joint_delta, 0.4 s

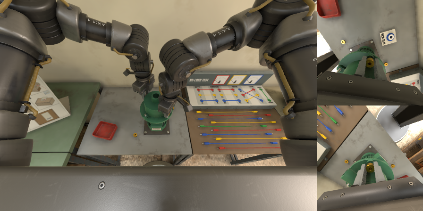R joints 109 5 -105 122 -69 9 147, 389 -45 220, 0 0 -100, -85 52 0, 22. L joints 112 7 -116 101 -63 17 59, 499 69 220, 0 0 -100, 83 -56 0, 22. Torso joints 721. Base. Head 0 55. Camera 123 0 666, 57 0 -82, 0 -100 0

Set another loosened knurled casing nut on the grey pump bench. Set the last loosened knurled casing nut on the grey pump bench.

R529512524513492535509478 L526509515506486527499478 B500500500
